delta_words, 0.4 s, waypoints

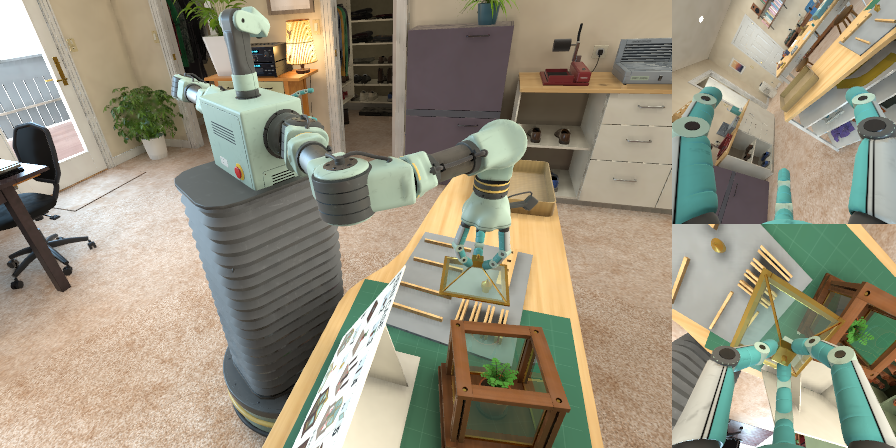R 254 480 611, -3 100 -2, -32 -2 -95, 20, tips 0 -16 146, 16 9 146, -17 10 146. L -139 406 1540, 95 13 -29, -31 36 -88, 142, tips 0 82 147, 71 -41 147, -71 -41 147. Base. Camera 740, -4 52 85, 100 7 0

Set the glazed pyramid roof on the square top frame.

R right 9 up 6 near 112 tipnear 1 ccw 5 tipleft 1 close 14t500510495i485495493m517493492 L right 0 B499500500
